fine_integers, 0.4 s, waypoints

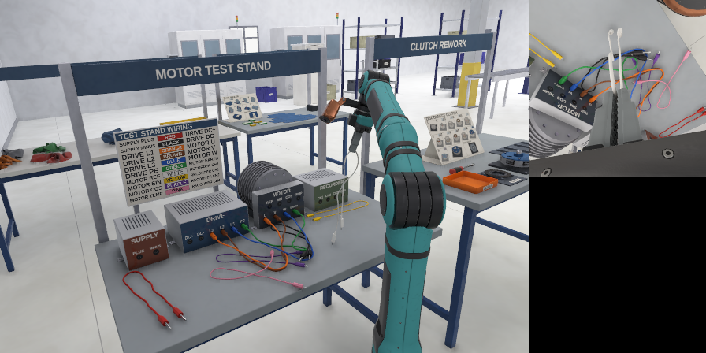R 474 -229 387, 15 24 -96, -86 51 0, 3. Base. Camera -438 643 735, 82 -46 -33, -51 -86 -5
47369,-22887,38674,-14269,25048,2008,337,0,0,0

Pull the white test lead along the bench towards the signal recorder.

46953,-37076,27608,-19758,22251,2143,443,1,-5,0
